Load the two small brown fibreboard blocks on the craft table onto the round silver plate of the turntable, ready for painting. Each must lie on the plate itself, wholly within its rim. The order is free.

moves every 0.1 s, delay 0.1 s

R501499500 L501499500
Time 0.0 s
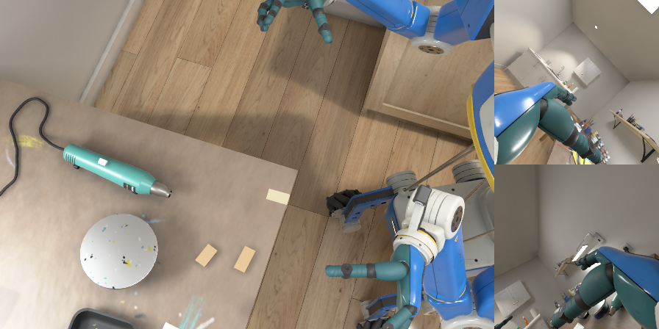C566 R520737420497487401405468507096t515488623i521606624m504606625e607806468 L533720291406490468467510594096t515512623i521394624m504394625e601801304

B504503500
B514509500
B527517500
L497502494 B538525500
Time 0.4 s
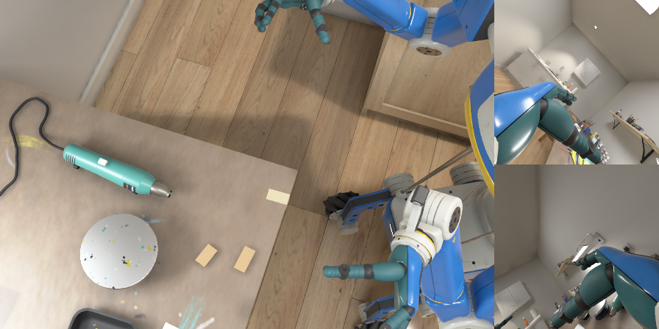C566 R516737417497486401405468508096t515488623i521606624m504606625e602806463 L529719289406489469467511594096t515512623i521394624m504394625e596801300

B545530499
R500498494 B547531499
B545528500
B536522500
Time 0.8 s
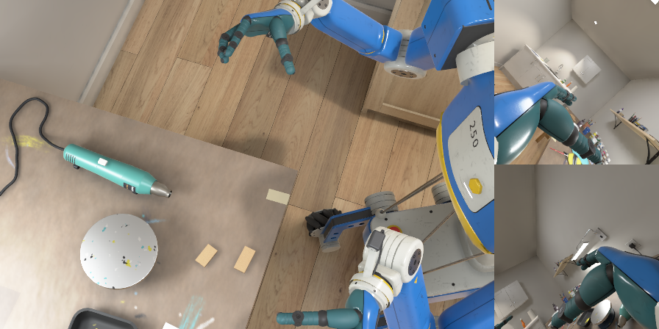C566 R498737399497487401405469507096t515488623i521606624m504606625e586806448 L511721270406490468468510594096t515512623i521394624m504394625e579801284

B524515500
B511507500
hold
hold
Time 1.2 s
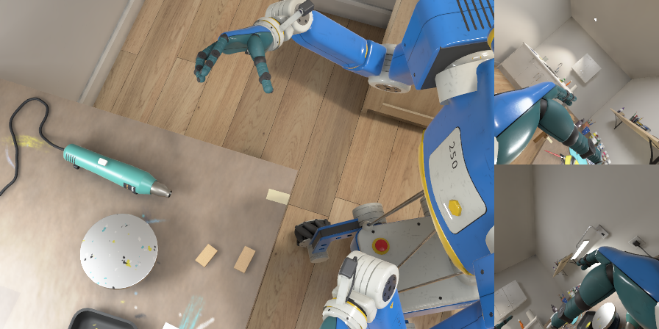C566 R493737394497487401405468507096t515488623i521606624m504606625e580806443 L506721266406490469468510594096t515512623i521394624m504394625e573801280

hold
hold
hold
R501498499
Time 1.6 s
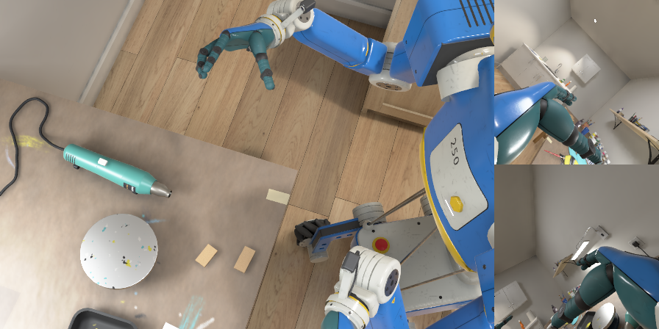C566 R493737395497487401405469507096t515488623i521606624m504606625e580806443 L505720267406490469468510594096t515512623i521394624m504394625e574801280

hold
hold
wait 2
Ri499500500m500493500
Ri497500500m500467494
